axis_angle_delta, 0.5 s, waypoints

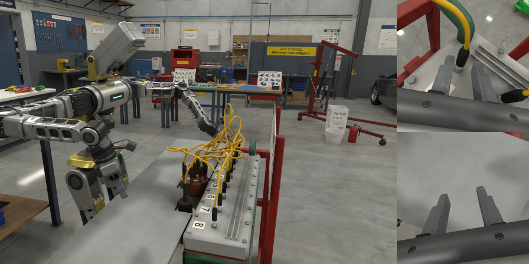R 391 -452 177, 28 19 -94, 56 -83 0, 40. L 620 340 100, 70 43 -56, 52 -85 0, 27. Base. Camera 830 -1159 610, -26 92 -28, 96 27 2

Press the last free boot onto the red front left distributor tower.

right position: 0.0 0.0 0.0
left position: -6.2 -3.1 5.8; rotation: -0.50 0.76 0.42 11.7; gripper: 5.2
base: 0.0 0.0 0.0
